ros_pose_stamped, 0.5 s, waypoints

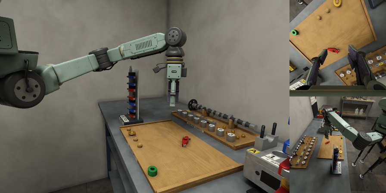R 676 -264 180, -1 0 -100, 87 50 0, 61. Base. Camera 138 -583 327, 73 65 -21, 66 -75 0
pose: {position: {x: 0.6763, y: -0.2636, z: 0.1800}, orientation: {x: -0.502, y: -0.865, z: 0.000, w: 0.004}}
gripper: {position: 0.0610}
base: {forward: 0.0000, left: 0.0000, turn_left: 0.000}

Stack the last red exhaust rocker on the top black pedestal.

pose: {position: {x: 0.6785, y: -0.3222, z: 0.0712}, orientation: {x: -0.564, y: -0.825, z: 0.001, w: 0.000}}
gripper: {position: 0.0840}
base: {forward: 0.0001, left: 0.0000, turn_left: 0.000}
